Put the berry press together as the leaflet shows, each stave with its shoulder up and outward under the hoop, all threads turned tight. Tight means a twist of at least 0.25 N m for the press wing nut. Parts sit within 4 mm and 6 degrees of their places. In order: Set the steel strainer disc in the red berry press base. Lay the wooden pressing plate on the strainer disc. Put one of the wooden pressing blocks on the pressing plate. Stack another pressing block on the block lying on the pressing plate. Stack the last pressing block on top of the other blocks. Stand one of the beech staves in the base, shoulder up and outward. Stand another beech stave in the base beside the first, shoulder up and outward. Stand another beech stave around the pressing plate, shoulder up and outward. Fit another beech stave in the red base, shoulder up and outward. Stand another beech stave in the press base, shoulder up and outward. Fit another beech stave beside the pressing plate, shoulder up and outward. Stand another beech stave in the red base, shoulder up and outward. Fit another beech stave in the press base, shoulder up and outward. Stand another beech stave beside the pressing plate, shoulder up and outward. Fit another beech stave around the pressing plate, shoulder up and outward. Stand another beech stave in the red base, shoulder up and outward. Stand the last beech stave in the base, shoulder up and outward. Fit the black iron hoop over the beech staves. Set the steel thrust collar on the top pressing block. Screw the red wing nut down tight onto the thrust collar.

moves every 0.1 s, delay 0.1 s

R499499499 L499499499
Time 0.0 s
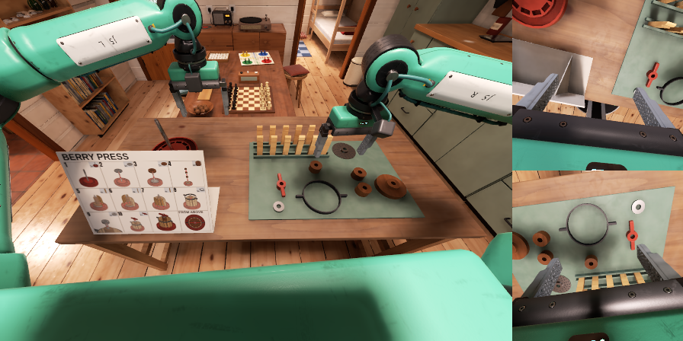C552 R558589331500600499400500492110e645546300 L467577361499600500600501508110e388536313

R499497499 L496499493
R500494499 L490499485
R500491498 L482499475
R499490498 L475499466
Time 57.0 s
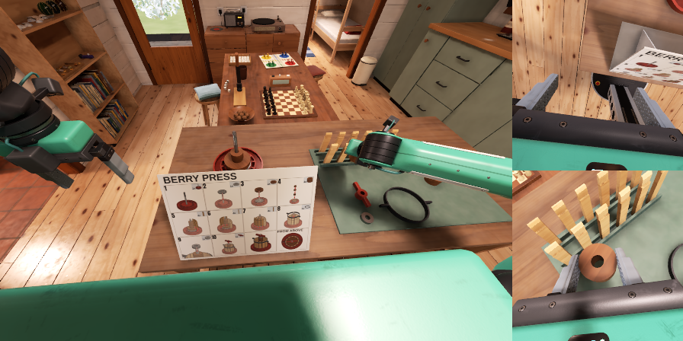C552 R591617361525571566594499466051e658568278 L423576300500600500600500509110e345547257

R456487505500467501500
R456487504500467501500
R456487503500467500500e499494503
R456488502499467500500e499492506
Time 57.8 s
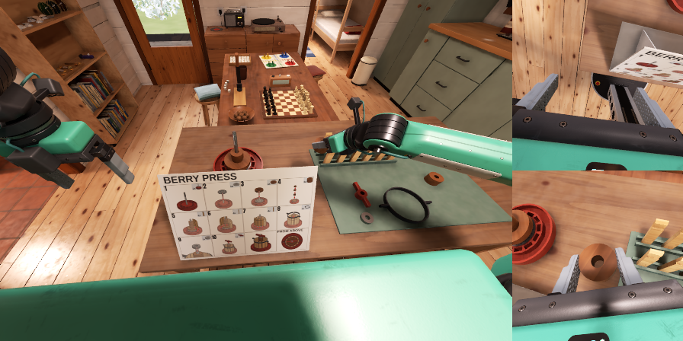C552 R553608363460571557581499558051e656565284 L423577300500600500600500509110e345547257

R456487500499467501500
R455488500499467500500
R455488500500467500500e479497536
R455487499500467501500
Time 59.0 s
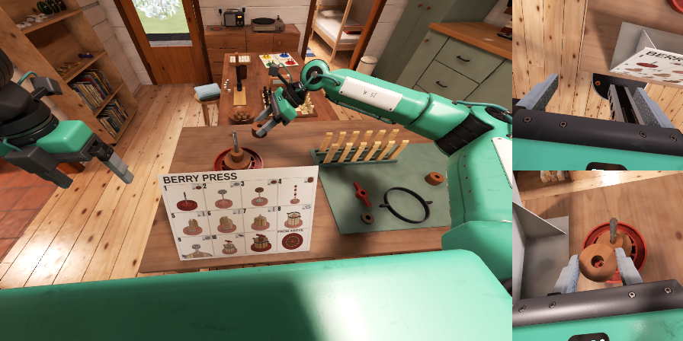C552 R500594364431571490487501599051e620565325 L423576300500600500600500509110e345547257

R492496502
hold
hold
hold
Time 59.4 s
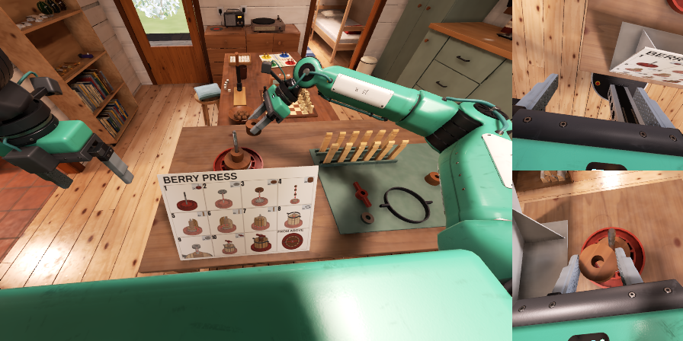C552 R498593365430571491487500599051e618565326 L423576300500600500600500509110e345547257

hold
hold
R502500499
Re500498500
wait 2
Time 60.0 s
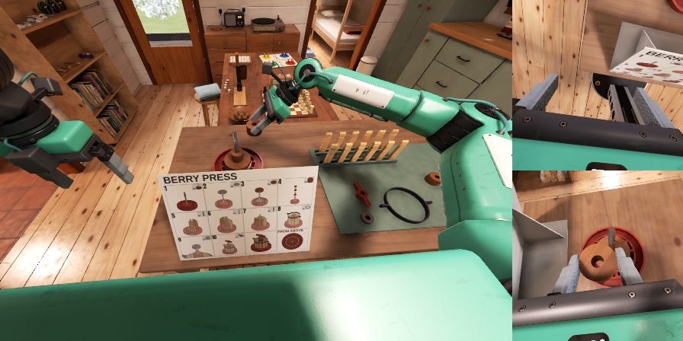C552 R498594365430571491487500599051e619565326 L423577300500600500600500509110e345547257

hold
R490500502
R479500505
R471502507
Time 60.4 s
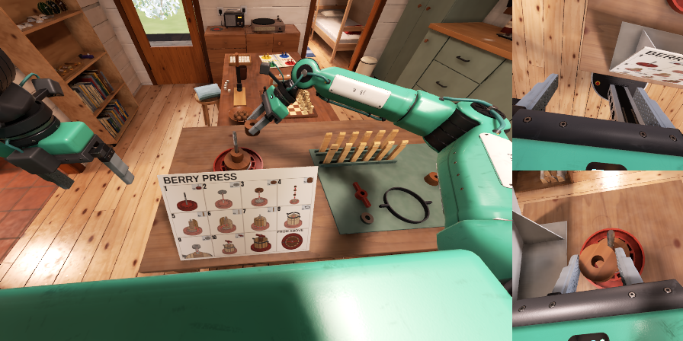C552 R495594366430571491487500599051e617565327 L423577300500600500600500509110e345547257

R468503508500500500500
R470504508
R476504506
R487504503
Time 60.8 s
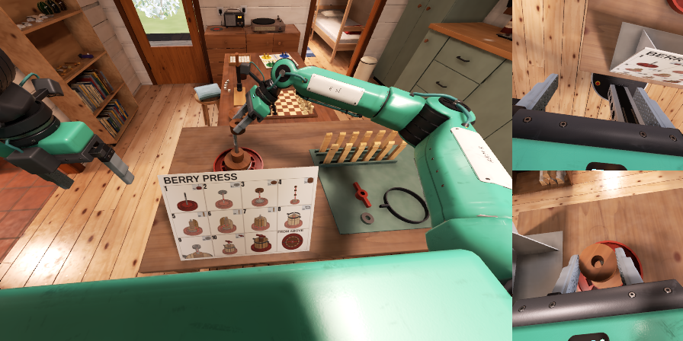C552 R482596370431572490486500599051e606565333 L423577300500600500600500509110e345547256

R496505500
R501505499
R502505499
R501505499
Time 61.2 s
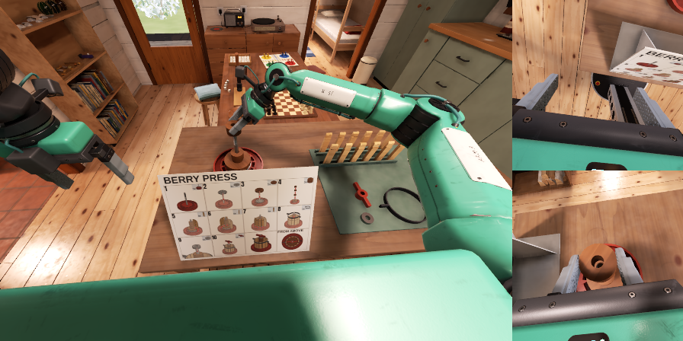C552 R480599370430571491487500599051e602567334 L423577300500600500600500509110e345547256

R501506499
R501506499
R501508499
R501515499
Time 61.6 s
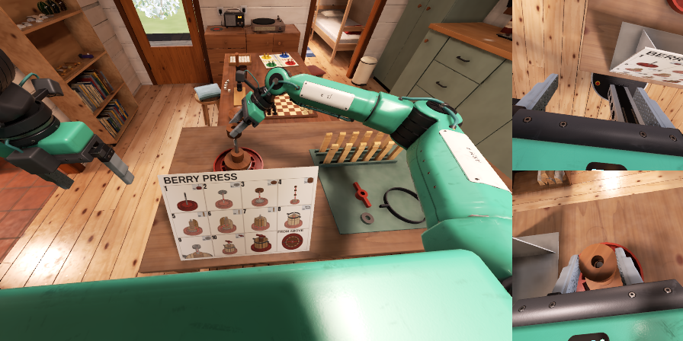C552 R480601370431571491487500599051e603568334 L423577300500600500600500509110e345547256

R501523499e498509500
R501532499
R502538499
R502536498
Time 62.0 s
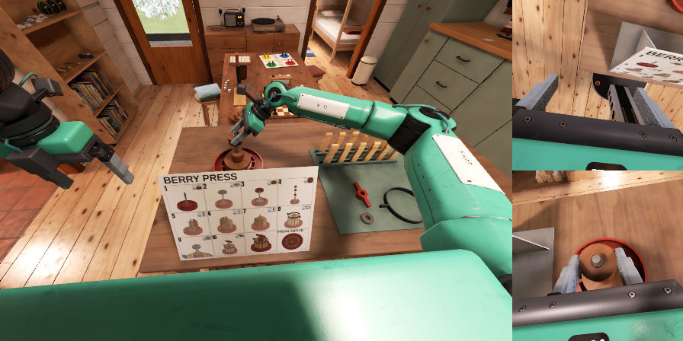C552 R480613370430571491487500599051e602572334 L423577300500600500600500509110e345547256

R501529498
R501519499
R501512499
hold
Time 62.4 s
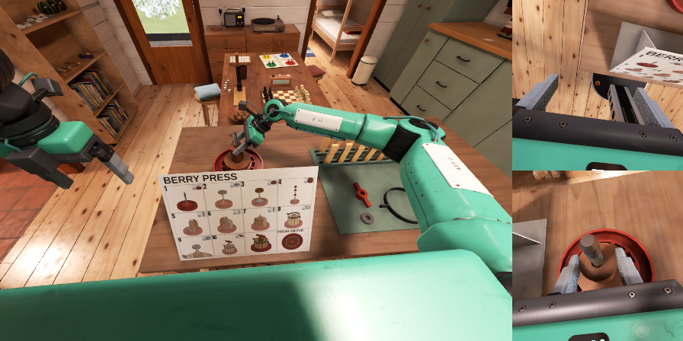C552 R480624370430571491487500599051e602579332 L423577300500600500600500509110e345547256

R501504499
hold
hold
R501504499500500499517
hold
